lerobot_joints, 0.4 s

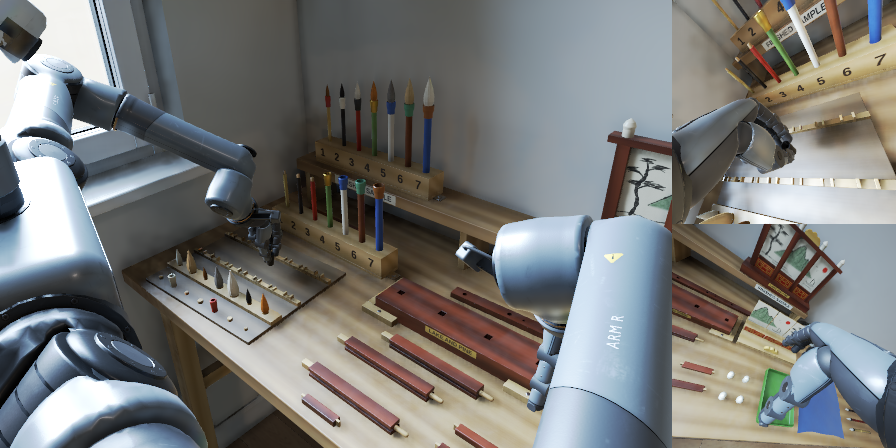R joints 40 93 -31 112 -103 63 -144, 538 -279 262, 0 0 -100, 100 0 0, 96, tips 17 -13 122, 29 106 123, 6 107 125, -18 107 121. L joints 57 100 -84 114 -133 54 -83, 466 430 68, 1 -1 -100, -71 -71 0, 8, tips 16 -35 123, 25 -61 125, 6 -58 124, -13 -42 57. Torso joints 649. Base. Camera 113 -542 711, 41 77 -49, 87 -49 -5
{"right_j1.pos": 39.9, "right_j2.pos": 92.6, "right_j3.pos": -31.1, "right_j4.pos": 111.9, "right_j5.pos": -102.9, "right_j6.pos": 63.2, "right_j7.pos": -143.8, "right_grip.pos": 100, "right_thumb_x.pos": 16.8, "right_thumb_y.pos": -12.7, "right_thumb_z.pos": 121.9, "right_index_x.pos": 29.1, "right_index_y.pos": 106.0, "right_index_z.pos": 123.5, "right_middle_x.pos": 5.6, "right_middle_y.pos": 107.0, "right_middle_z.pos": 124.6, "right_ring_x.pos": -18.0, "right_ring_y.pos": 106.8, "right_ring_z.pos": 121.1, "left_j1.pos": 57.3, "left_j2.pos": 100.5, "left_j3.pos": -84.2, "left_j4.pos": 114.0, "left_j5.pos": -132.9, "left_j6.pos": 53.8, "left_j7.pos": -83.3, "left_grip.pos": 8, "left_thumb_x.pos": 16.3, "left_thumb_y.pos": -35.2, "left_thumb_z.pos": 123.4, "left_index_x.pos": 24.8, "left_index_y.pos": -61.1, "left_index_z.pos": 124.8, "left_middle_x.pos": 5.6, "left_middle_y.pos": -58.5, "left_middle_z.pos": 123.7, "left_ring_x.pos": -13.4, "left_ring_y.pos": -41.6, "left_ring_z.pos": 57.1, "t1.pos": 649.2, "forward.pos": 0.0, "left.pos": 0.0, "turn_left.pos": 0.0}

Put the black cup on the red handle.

{"right_j1.pos": 39.8, "right_j2.pos": 92.7, "right_j3.pos": -31.1, "right_j4.pos": 112.0, "right_j5.pos": -102.8, "right_j6.pos": 63.1, "right_j7.pos": -143.8, "right_grip.pos": 100, "right_thumb_x.pos": 16.8, "right_thumb_y.pos": -12.7, "right_thumb_z.pos": 121.9, "right_index_x.pos": 29.1, "right_index_y.pos": 105.9, "right_index_z.pos": 123.5, "right_middle_x.pos": 5.6, "right_middle_y.pos": 107.0, "right_middle_z.pos": 124.6, "right_ring_x.pos": -18.0, "right_ring_y.pos": 106.8, "right_ring_z.pos": 121.1, "left_j1.pos": 64.9, "left_j2.pos": 97.7, "left_j3.pos": -79.2, "left_j4.pos": 103.5, "left_j5.pos": -123.1, "left_j6.pos": 62.4, "left_j7.pos": -108.0, "left_grip.pos": 0, "left_thumb_x.pos": 18.3, "left_thumb_y.pos": -47.8, "left_thumb_z.pos": 119.9, "left_index_x.pos": 23.8, "left_index_y.pos": -54.3, "left_index_z.pos": 123.0, "left_middle_x.pos": 5.6, "left_middle_y.pos": -55.5, "left_middle_z.pos": 122.5, "left_ring_x.pos": -13.3, "left_ring_y.pos": -41.7, "left_ring_z.pos": 56.8, "t1.pos": 649.2, "forward.pos": 0.0, "left.pos": 0.0, "turn_left.pos": 0.0}
